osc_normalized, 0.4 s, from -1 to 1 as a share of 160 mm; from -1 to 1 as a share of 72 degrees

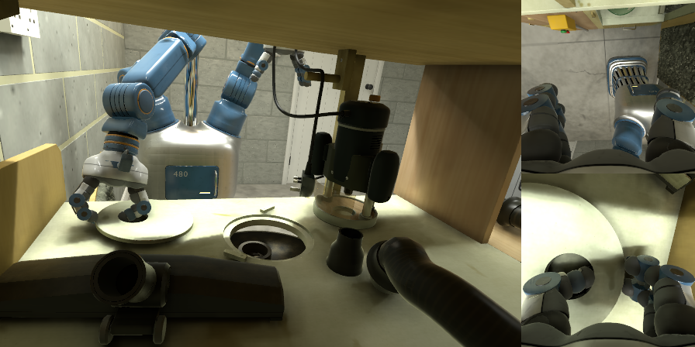R 665 -178 39, 44 -14 -88, 17 -96 24, 31, tips 0 -27 106, 17 27 110, -15 27 110. L 395 210 303, 0 0 -100, 0 -100 0, 115, tips 0 72 116, 15 -71 117, -15 -71 117. Camera 1201 -71 306, -91 28 -31, 27 96 9

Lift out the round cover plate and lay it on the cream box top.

[0.000, 0.000, 0.000, 0.000, 0.000, 0.000, 0.19, 0.000, -0.059, 0.009, -0.006, 0.016, 0.001, -0.001, 0.026, 0.001, 0.000, 0.000, 0.000, 0.000, 0.000, 0.000, -1.00, 0.000, 0.000, 0.000, 0.000, 0.000, 0.000, 0.000, 0.000, 0.000]
